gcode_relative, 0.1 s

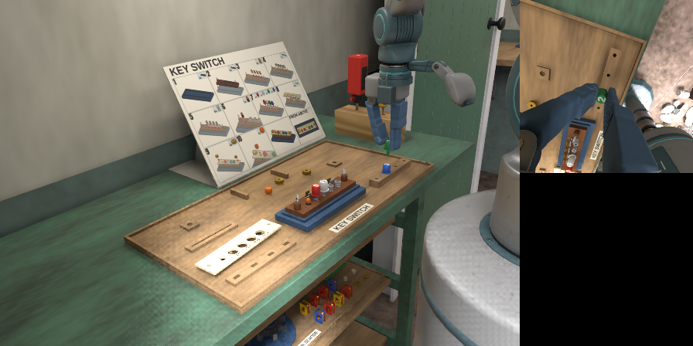R 503 -142 88, -1 -1 -100, -92 -39 1, 15. Camera -243 485 442, 85 -35 -40, -41 -91 -6

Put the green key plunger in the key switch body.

G91 G1 X-6.8 Y26.5 Z3.9 A0.0 B0.0 C0.0 S8.1
